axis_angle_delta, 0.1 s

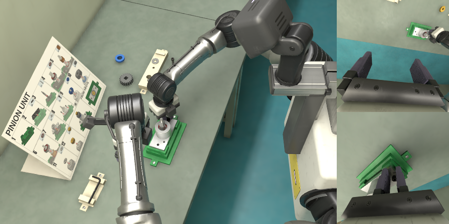R 454 -296 71, -1 0 -100, -76 -65 0, 18. L 492 6 399, 4 -8 -100, -29 -96 6, 94. Base. Camera 320 497 1285, 9 -55 -83, -100 -6 -6

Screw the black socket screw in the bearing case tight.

right position: 0.1 0.1 0.0; rotation: 0.07 -0.10 0.99 4.0; gripper: 0.0
left position: 0.0 0.0 0.0
base: 0.0 0.0 0.0
